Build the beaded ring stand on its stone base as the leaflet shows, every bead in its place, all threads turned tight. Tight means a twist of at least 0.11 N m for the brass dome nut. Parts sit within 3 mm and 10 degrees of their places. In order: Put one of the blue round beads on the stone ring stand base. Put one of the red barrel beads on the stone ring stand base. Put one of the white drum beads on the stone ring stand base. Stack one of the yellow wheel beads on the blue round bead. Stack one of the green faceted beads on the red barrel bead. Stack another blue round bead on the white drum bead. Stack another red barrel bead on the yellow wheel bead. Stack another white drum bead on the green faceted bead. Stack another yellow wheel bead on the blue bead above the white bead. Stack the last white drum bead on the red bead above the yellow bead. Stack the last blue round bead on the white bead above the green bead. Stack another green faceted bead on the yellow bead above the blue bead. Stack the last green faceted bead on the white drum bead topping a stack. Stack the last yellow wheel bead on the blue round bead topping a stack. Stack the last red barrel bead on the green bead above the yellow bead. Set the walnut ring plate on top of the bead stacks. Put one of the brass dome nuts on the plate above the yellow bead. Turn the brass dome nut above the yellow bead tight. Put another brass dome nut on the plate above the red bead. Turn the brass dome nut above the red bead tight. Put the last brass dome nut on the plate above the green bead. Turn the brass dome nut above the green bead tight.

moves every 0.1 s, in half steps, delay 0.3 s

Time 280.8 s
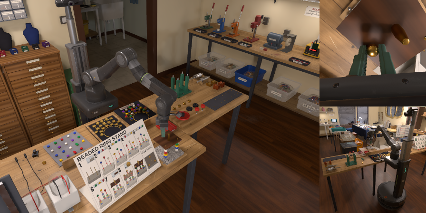C535 R506737519500600500483500402019e450641584

R500498502502616500500
R500498502500616498500
R498498502500616498500
R498498502500614498500
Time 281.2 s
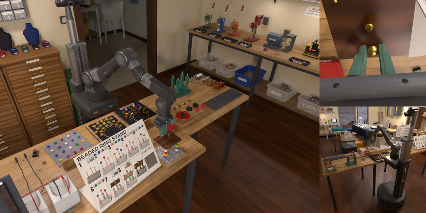C535 R506737519500600500408500462019e450641583

R498498502500614500500
R498498502500616500500
R498498502500616500500
R498498502500616500500
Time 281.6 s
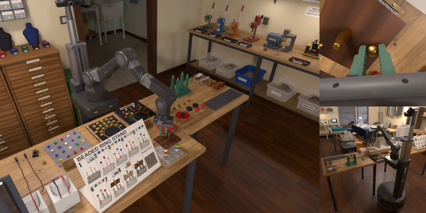C535 R506737519500600500407500537019e450641583

R498498502500614498500
R498498502500614498500
R498498502500616500500
R498498502500608500510
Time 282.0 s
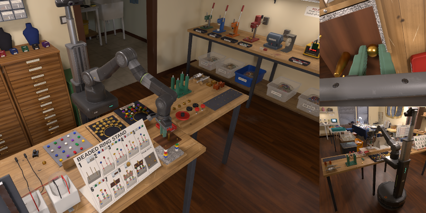C535 R506737519500600500471500596019e449641583

R498498502500568500508
R498498502500526500500
hold
hold
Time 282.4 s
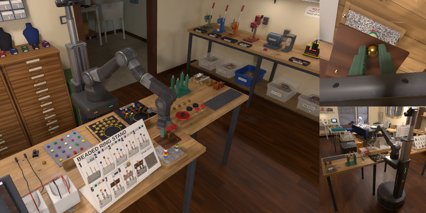C535 R506737519500600500542500591019e449641583

hold
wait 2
R498498500500454500500
R498498500500410500500
R498498502500396500500
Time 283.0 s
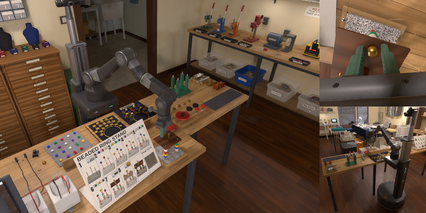C535 R506737519500600500544500590027e450641584

R498498502500396500500
R498498502500396500500
R498498500500394500500
R498498500500394500500
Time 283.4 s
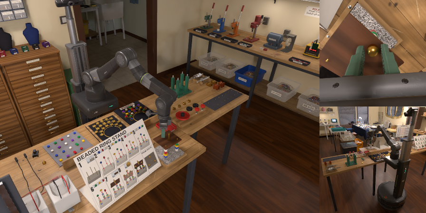C535 R506737519500600500481500598027e450641583

R498498502500394500500
R498498502500394500500
R498498502500396500500
R498498502500396500500
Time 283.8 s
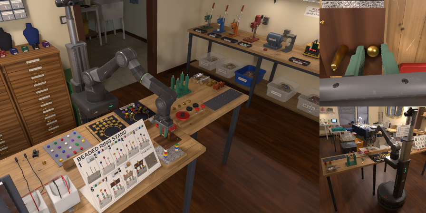C535 R506737519500600500416500554027e450641583

R498498500500394500500
R500498500500394500500
R498500502500396500500
R498498502500396500500
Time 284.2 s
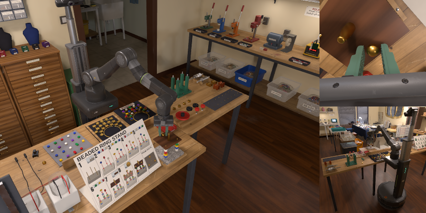C535 R506737519500600500403500476027e450641583

R498498502500396500500
R498498500500394500500
R498498500500394500500
R498498502500396500500
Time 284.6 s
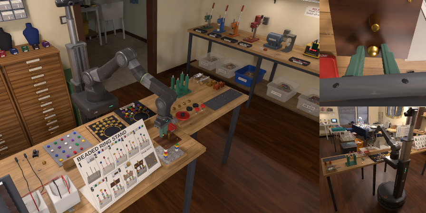C535 R506737519500600500451500413027e450641583

R498498502498396498500
R498498500498394498500
R498498500500402500473
R498500502500440502500
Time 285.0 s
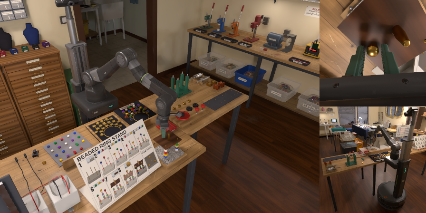C535 R506737519500600500529500404027e449641583

R498498502500480500500
hold
hold
hold
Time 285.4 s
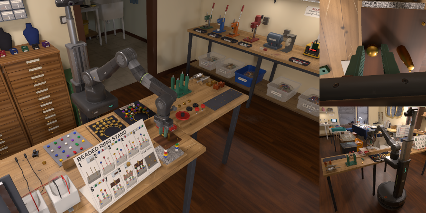C535 R506737519500600500577500436022e450641583

R498498500500508500500
R498498500500548500500
R498498500500592500500
R498498502500610500500
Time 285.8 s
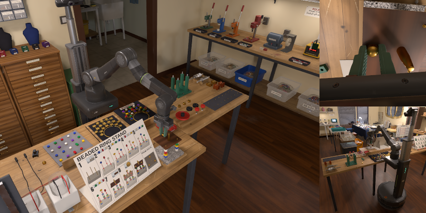C535 R506737519500600500576500435019e450641583

R498498502500612500500
R498498502500612500500
R498498502500614500500
R498498502500614500500
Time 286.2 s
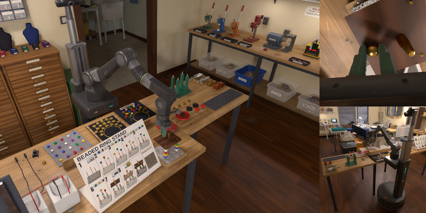C535 R506737519500600500518500402019e450641583

R498498502500612500500
R498498502500612500500
R498498502500614500500
R498498502500614500500
